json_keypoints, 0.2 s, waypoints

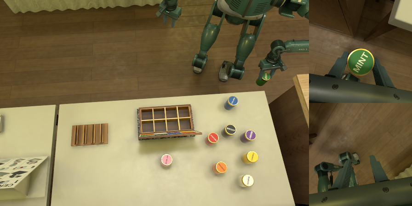R 308 -378 915, 0 0 -100, -22 -98 0, 40. L 360 244 744, 30 17 -94, 46 -89 -1, 51. Base. Camera 1153 -170 1929, -34 -12 -93, -33 95 0
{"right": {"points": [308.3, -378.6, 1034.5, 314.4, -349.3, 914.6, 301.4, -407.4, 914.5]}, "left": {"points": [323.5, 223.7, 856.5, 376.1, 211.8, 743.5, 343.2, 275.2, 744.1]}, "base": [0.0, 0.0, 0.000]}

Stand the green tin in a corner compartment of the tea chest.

{"right": {"points": [308.2, -378.6, 1034.4, 314.3, -349.2, 914.5, 301.3, -407.4, 914.4]}, "left": {"points": [328.9, 208.1, 908.5, 379.9, 200.5, 795.5, 349.8, 256.5, 796.1]}, "base": [0.1, -0.2, 0.000]}
